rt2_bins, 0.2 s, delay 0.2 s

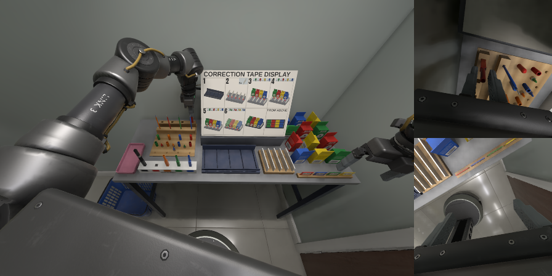R 445 -385 210, 0 0 -100, 0 -100 0, 110. L 686 269 106, 0 0 -100, -96 -26 0, 21. Camera 125 21 597, 63 18 -76, 27 -96 0

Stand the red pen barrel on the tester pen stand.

0 128 128 128 128 128 128 0 128 128 128 128 128 128 255
